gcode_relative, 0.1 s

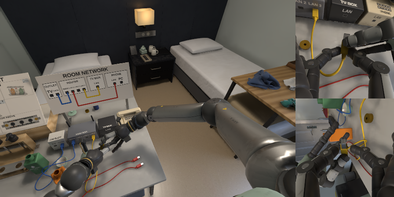R 547 62 894, -11 93 -35, 17 -33 -93, 20, tips 0 -20 145, 23 86 141, 0 17 147, -23 86 141. L 527 79 893, 71 -30 -64, -15 -95 29, 8, tips 0 13 144, 23 -88 141, 0 -12 146, -23 -85 142. Base. Camera 133 -27 1541, 70 -24 -68, -33 -95 0

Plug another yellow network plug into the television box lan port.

T1 G91 G1 X0.1 Y-1.5 Z0.5 A0.0 B0.0 C0.0 S22.8
T1 M100 (index) 0.0 2.1 -1.9
T1 M100 (ring) 0.0 2.1 -1.9
T2 G91 G1 X0.0 Y0.0 Z0.0 A0.0 B0.0 C0.0 S0.0
